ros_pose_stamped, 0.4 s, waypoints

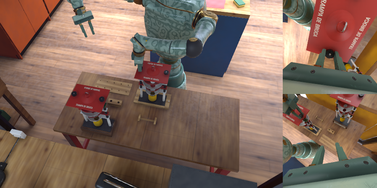R 488 -288 465, 20 49 -85, 93 -37 0, 36. L 424 40 327, -1 1 -100, 86 52 0, 27. Base. Camera 1120 629 1365, -43 -37 -82, -61 79 -3
right_pose: {position: {x: 0.4884, y: -0.2877, z: 0.4649}, orientation: {x: -0.796, y: -0.539, z: -0.229, w: 0.155}}
right_gripper: {position: 0.0364}
left_pose: {position: {x: 0.4244, y: 0.0404, z: 0.3270}, orientation: {x: -0.491, y: -0.871, z: -0.001, w: 0.004}}
left_gripper: {position: 0.0271}
base: {forward: 0.0000, left: 0.0000, turn_left: 0.000}

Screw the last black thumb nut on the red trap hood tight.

right_pose: {position: {x: 0.4882, y: -0.2877, z: 0.4648}, orientation: {x: -0.796, y: -0.539, z: -0.229, w: 0.155}}
left_pose: {position: {x: 0.4245, y: 0.0396, z: 0.3276}, orientation: {x: -0.811, y: -0.585, z: 0.003, w: 0.002}}
left_gripper: {position: 0.0211}
base: {forward: 0.0000, left: -0.0001, turn_left: 0.000}
